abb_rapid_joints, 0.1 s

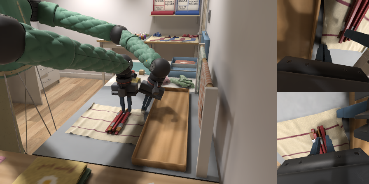R joints 87 43 -109 110 -104 70 -11, 711 -166 42, 5 0 -100, 99 -15 5, 19. L joints 74 10 -90 71 -88 92 -34, 790 -115 27, -33 3 -94, -94 10 34, 2. Torso joints 715. Base. Camera 875 -1063 494, -11 92 -38, 99 12 -1
T_ROB_R: MoveAbsJ [86.6,43.3,-109.1,110.1,-103.9,69.8,-11.2], vmax, fine, tool0;
T_ROB_R: g_MoveTo 19.4;
T_ROB_L: MoveAbsJ [73.6,10.1,-90.2,71.3,-88.5,92.3,-34.4], vmax, fine, tool0;
T_ROB_L: g_MoveTo 2.4;
Set_torso [715.1];
Set_base [0.0,0.0,0.0];

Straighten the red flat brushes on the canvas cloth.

T_ROB_R: MoveAbsJ [86.8,43.3,-109.3,110.1,-103.8,69.6,-11.2], vmax, fine, tool0;
T_ROB_R: g_MoveTo 27.5;
T_ROB_L: MoveAbsJ [73.5,10.1,-90.2,71.2,-88.5,92.3,-34.5], vmax, fine, tool0;
T_ROB_L: g_MoveTo 5.5;
Set_torso [716.0];
